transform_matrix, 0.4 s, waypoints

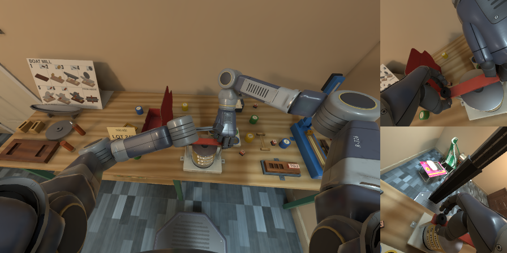R 428 -113 213, 0 0 -100, -100 1 0, 34, tips 15 22 124, 24 72 125, 6 71 125, -10 40 66, -21 40 59. L 430 43 213, 1 -1 -100, -99 -17 -1, 34, tips 15 -22 124, 23 -71 125, 7 -71 125, -10 -40 66, -21 -39 59. Base. Camera 108 5 713, 60 5 -80, 8 -100 0
right matrix: -0.006 -1.000 -0.003 0.428 -1.000 0.006 0.001 -0.113 -0.001 0.003 -1.000 0.213; gripper: 0.034; thumb: 0.015 0.022 0.124; index: 0.024 0.072 0.125; middle: 0.006 0.071 0.125; ring: -0.010 0.040 0.066; little: -0.021 0.040 0.059
left matrix: 0.170 -0.986 0.006 0.430 -0.985 -0.170 -0.007 0.043 0.008 -0.005 -1.000 0.213; gripper: 0.034; thumb: 0.015 -0.022 0.124; index: 0.023 -0.071 0.125; middle: 0.007 -0.071 0.125; ring: -0.010 -0.040 0.066; little: -0.021 -0.039 0.059
base: 0.000 0.000 0.000

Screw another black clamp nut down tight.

right matrix: -0.006 -1.000 -0.004 0.429 -1.000 0.006 0.001 -0.112 -0.001 0.004 -1.000 0.213; thumb: 0.016 0.023 0.124; middle: 0.006 0.072 0.125
left matrix: 0.166 -0.986 0.004 0.430 -0.986 -0.166 -0.003 0.043 0.004 -0.003 -1.000 0.213; gripper: 0.033; thumb: 0.015 -0.023 0.124; index: 0.023 -0.070 0.125; ring: -0.010 -0.040 0.065
